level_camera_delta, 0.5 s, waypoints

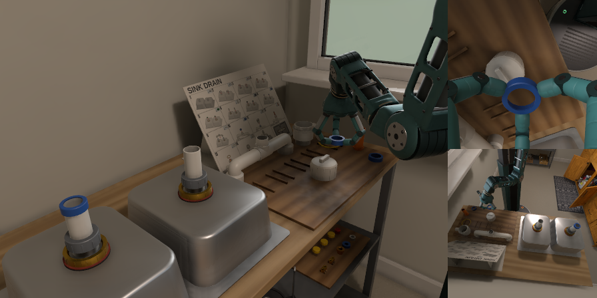R 304 424 912, 1 100 0, -22 1 -98, 39, tips 0 -29 136, 24 14 136, -22 13 136. Base. Camera 553, -2 43 90, 100 4 0

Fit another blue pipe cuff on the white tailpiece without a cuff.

R336426408500492501486t500513493i484488490m514490491 B500500500
